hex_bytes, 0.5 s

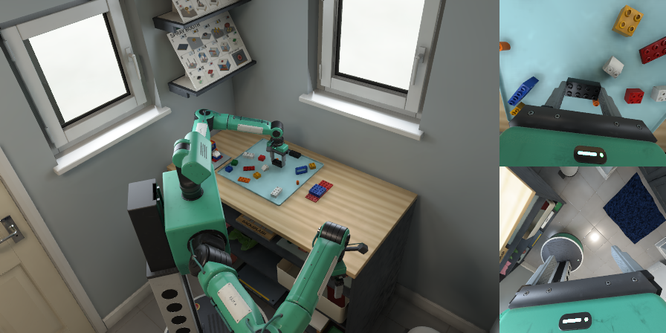R 171 1103 779, 0 100 0, 20 0 -98, 110. L 42 1324 1700, 0 100 -1, -76 0 64, 62. Base. Camera 1374, -5 62 78, 100 8 0

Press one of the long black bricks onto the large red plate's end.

80380580380080080000098037468D7FF7FC8188D3800800800
